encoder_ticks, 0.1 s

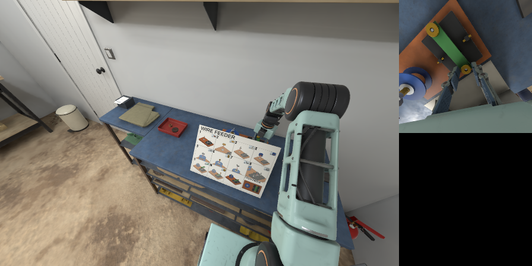R joints -5 52 -3 79 4 51 24, 612 28 887, -4 1 -100, -41 -91 1, 37. Torso joints 404. Base. Camera -5 165 1542, 65 26 -71, 37 -93 0
1995,2645,2009,2943,2097,2629,2322,37,404,0,0,2048

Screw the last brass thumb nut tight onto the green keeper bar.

2041,2640,2080,2950,2024,2620,2061,37,404,0,0,2048
